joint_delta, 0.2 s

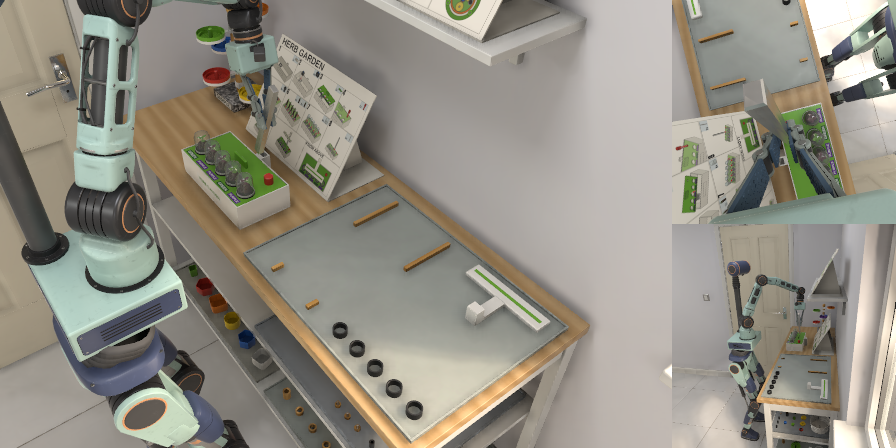R joints -38 21 -12 94 -9 73 120, 459 163 264, -1 -25 -97, -100 0 1, 13. Torso joints 409. Base. Camera -151 -935 1058, 44 60 -67, 80 -60 0

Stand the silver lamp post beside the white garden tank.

R447600505363458595558487 B500500500
